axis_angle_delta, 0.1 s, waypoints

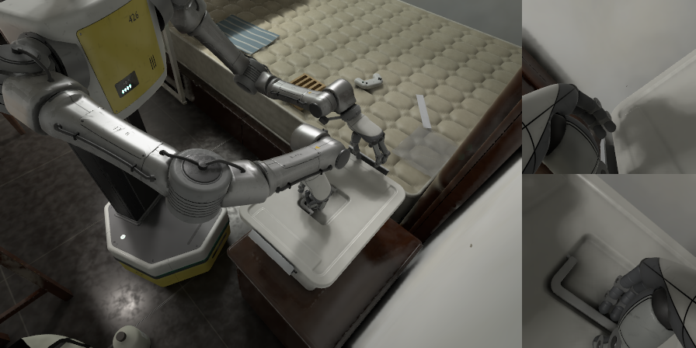R 614 38 217, -37 14 -92, 86 -33 -40, 27, tips 15 29 134, 26 72 135, 6 73 135, -11 43 71. L 752 237 239, 32 -12 -94, -88 33 -34, 54, tips 13 -15 134, 25 -85 135, 7 -86 135, -11 -43 71. Base. Camera 689 -494 993, -24 56 -79, 91 41 1

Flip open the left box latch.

right position: -0.4 0.3 0.0; rotation: -0.42 -0.65 0.63 0.3; gripper: 2.8; thumb: 0.0 0.0 0.0; index: 0.0 0.1 0.0; middle: 0.0 0.0 0.1; ring: 0.0 0.0 0.0
left position: 0.0 0.0 -0.5; rotation: -0.81 -0.14 0.57 0.3; gripper: 5.8; thumb: -0.1 0.4 -0.1; index: 0.0 0.0 0.0; middle: 0.0 0.0 0.0; ring: 0.0 0.0 0.0
